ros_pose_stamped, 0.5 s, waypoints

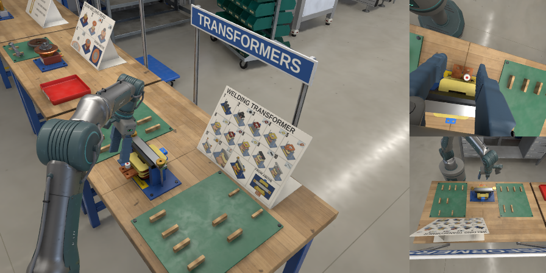R 388 453 149, -32 5 -95, -2 100 6, 60. Base. Camera 114 -413 929, 48 61 -63, 81 -59 4
pose: {position: {x: 0.3876, y: 0.4533, z: 0.1488}, orientation: {x: 0.014, y: -0.986, z: -0.026, w: 0.163}}
gripper: {position: 0.0602}
base: {forward: 0.0000, left: 0.0000, turn_left: 0.000}

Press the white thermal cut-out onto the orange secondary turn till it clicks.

pose: {position: {x: 0.3726, y: 0.4530, z: 0.1919}, orientation: {x: 0.021, y: -0.999, z: -0.012, w: -0.026}}
base: {forward: 0.0001, left: 0.0000, turn_left: 0.000}
